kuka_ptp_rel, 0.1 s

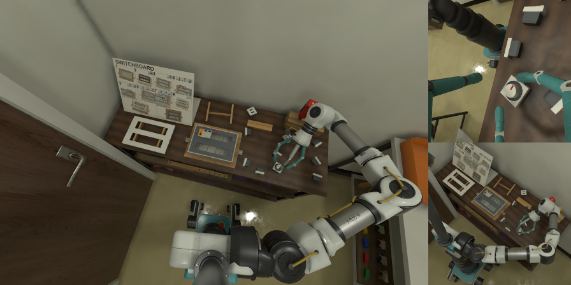R joints 112 64 -122 86 -51 101 -134, 408 -306 76, -60 33 -73, 64 -36 -68, 63, tips 0 -38 199, 33 19 200, -33 19 199. Torso joints 236. Base. Camera 162 -5 953, 36 4 -93, 9 -100 -1

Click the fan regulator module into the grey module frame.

PTP_REL {A1 -0.67, A2 0.08, A3 0.03, A4 0.29, A5 -0.52, A6 -0.89, A7 -0.08}
GRIP(64.1)
